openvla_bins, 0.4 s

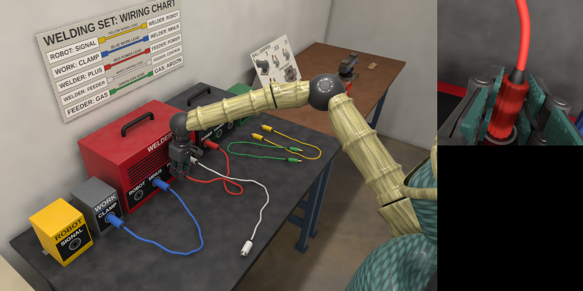R -148 103 1309, -9 76 64, -59 48 -65, 25. Base. Camera 932, 0 -80 -60

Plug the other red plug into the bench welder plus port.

127 128 129 128 127 128 84 128 128 128
